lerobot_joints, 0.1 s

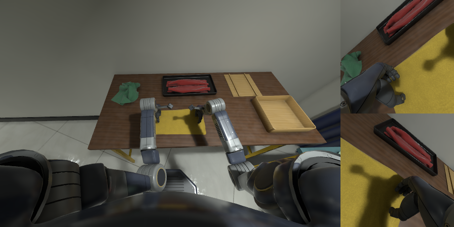R joints 44 21 -57 92 14 -79 16, 482 -183 22, -21 5 -98, 98 1 -21, 46, tips 15 16 124, 21 77 126, 4 78 125, -13 78 122, -28 80 109. L joints -64 31 67 87 -24 -74 -3, 490 77 22, -22 -5 -98, -98 0 22, 46, tips 15 -16 124, 21 -77 126, 4 -77 125, -13 -78 122, -28 -80 110. Torso joints 646. Base. Head 0 57. Camera 103 -1 674, 54 0 -84, 0 -100 0
{"right_j1.pos": 44.1, "right_j2.pos": 20.8, "right_j3.pos": -56.9, "right_j4.pos": 92.1, "right_j5.pos": 13.7, "right_j6.pos": -78.6, "right_j7.pos": 15.9, "right_grip.pos": 48, "right_thumb_x.pos": 14.9, "right_thumb_y.pos": 16.3, "right_thumb_z.pos": 124.4, "right_index_x.pos": 21.3, "right_index_y.pos": 77.4, "right_index_z.pos": 125.5, "right_middle_x.pos": 3.8, "right_middle_y.pos": 77.7, "right_middle_z.pos": 125.4, "right_ring_x.pos": -12.7, "right_ring_y.pos": 77.9, "right_ring_z.pos": 121.7, "right_little_x.pos": -27.8, "right_little_y.pos": 80.2, "right_little_z.pos": 109.4, "left_j1.pos": -63.6, "left_j2.pos": 30.8, "left_j3.pos": 66.6, "left_j4.pos": 86.8, "left_j5.pos": -24.1, "left_j6.pos": -74.4, "left_j7.pos": -3.3, "left_grip.pos": 48, "left_thumb_x.pos": 14.8, "left_thumb_y.pos": -16.2, "left_thumb_z.pos": 124.1, "left_index_x.pos": 21.3, "left_index_y.pos": -76.9, "left_index_z.pos": 125.6, "left_middle_x.pos": 3.9, "left_middle_y.pos": -77.4, "left_middle_z.pos": 125.2, "left_ring_x.pos": -12.6, "left_ring_y.pos": -77.9, "left_ring_z.pos": 121.8, "left_little_x.pos": -27.7, "left_little_y.pos": -79.6, "left_little_z.pos": 109.6, "t1.pos": 646.1, "forward.pos": 0.0, "left.pos": 0.0, "turn_left.pos": 0.0, "pan.pos": 0.1, "tilt.pos": 57.2}

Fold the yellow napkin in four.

{"right_j1.pos": 43.0, "right_j2.pos": 22.1, "right_j3.pos": -56.5, "right_j4.pos": 90.8, "right_j5.pos": 14.5, "right_j6.pos": -78.3, "right_j7.pos": 16.6, "right_grip.pos": 48, "right_thumb_x.pos": 14.7, "right_thumb_y.pos": 16.8, "right_thumb_z.pos": 124.4, "right_index_x.pos": 21.3, "right_index_y.pos": 77.6, "right_index_z.pos": 125.5, "right_middle_x.pos": 3.7, "right_middle_y.pos": 77.5, "right_middle_z.pos": 125.5, "right_ring_x.pos": -12.7, "right_ring_y.pos": 78.1, "right_ring_z.pos": 121.7, "right_little_x.pos": -28.0, "right_little_y.pos": 80.4, "right_little_z.pos": 109.4, "left_j1.pos": -63.2, "left_j2.pos": 30.9, "left_j3.pos": 66.5, "left_j4.pos": 86.5, "left_j5.pos": -24.2, "left_j6.pos": -74.3, "left_j7.pos": -3.4, "left_grip.pos": 48, "left_thumb_x.pos": 14.9, "left_thumb_y.pos": -16.8, "left_thumb_z.pos": 124.1, "left_index_x.pos": 21.2, "left_index_y.pos": -76.2, "left_index_z.pos": 125.6, "left_middle_x.pos": 3.9, "left_middle_y.pos": -77.4, "left_middle_z.pos": 125.4, "left_ring_x.pos": -12.6, "left_ring_y.pos": -77.5, "left_ring_z.pos": 121.8, "left_little_x.pos": -27.6, "left_little_y.pos": -79.8, "left_little_z.pos": 109.5, "t1.pos": 646.1, "forward.pos": 0.0, "left.pos": 0.0, "turn_left.pos": 0.0, "pan.pos": 0.1, "tilt.pos": 57.2}
